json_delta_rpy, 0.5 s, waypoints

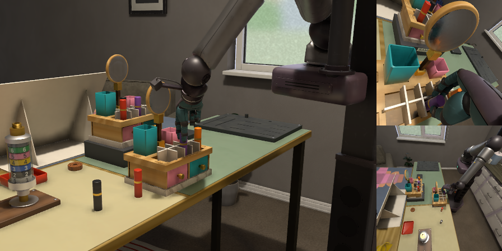R 279 386 131, 2 -1 -100, 85 -53 2, 16, tips 15 29 124, 25 59 126, 7 61 125, -10 43 56, -22 42 51. Base. Camera -610 1138 452, 73 -64 -24, -65 -76 1

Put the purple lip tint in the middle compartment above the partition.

{"arm": {"position": {"x": 0.6, "y": 52.1, "z": 43.4}, "rotation": {"roll": 0.0, "pitch": 0.0, "yaw": 9.8}, "grip": 0.51, "thumb": {"thumb_x": -0.2, "thumb_y": -14.5, "thumb_z": 0.0}, "index": {"index_x": -1.0, "index_y": 19.6, "index_z": 0.0}, "middle": {"middle_x": 0.0, "middle_y": 17.9, "middle_z": -0.5}, "ring": {"ring_x": 0.0, "ring_y": -1.5, "ring_z": 5.8}, "little": {"little_x": 0.5, "little_y": -1.8, "little_z": 4.9}}}
